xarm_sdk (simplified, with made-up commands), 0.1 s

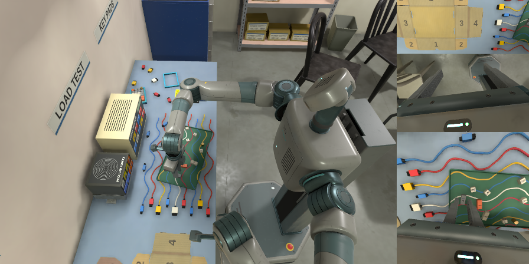R 573 -70 43, 0 0 -100, -43 -90 0, 26. L 430 337 273, 0 0 -100, 0 -100 0, 128. Base. Camera 512 476 1119, -5 -58 -81, -100 10 -1
right.set_servo_cartesian([573.0, -70.1, 43.4, -180.0, -0.2, -25.5])
right.set_gripper_position(173)
left.set_servo_cartesian([429.6, 337.3, 272.6, 180.0, 0.1, 0.1])
left.set_gripper_position(850)
base.move(0.0, 0.0, 0.0)

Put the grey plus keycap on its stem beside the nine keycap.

right.set_servo_cartesian([573.9, -70.1, 37.5, -180.0, -0.1, -25.0])
left.set_servo_cartesian([429.6, 337.1, 272.7, 180.0, 0.1, 0.1])
base.move(0.0, 0.2, 0.0)
